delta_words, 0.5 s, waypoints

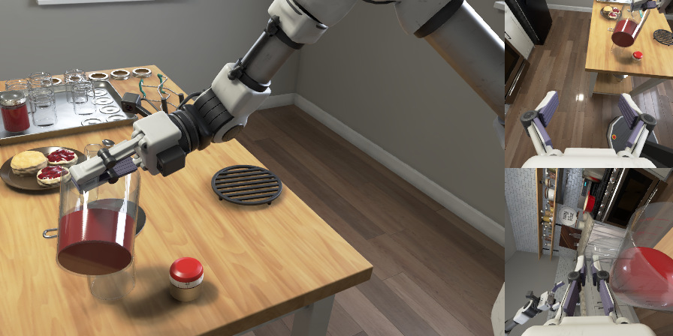R -193 352 537, -77 19 -61, -6 93 36, 9. L -137 341 182, -42 64 64, 83 0 55, 96. Camera 1596, 4 51 86, 100 -8 0

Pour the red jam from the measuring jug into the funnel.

R left 22 up 11 away 54 tipnear 19 cw 10 tipright 1 close 9 L right 0 tipaway 0
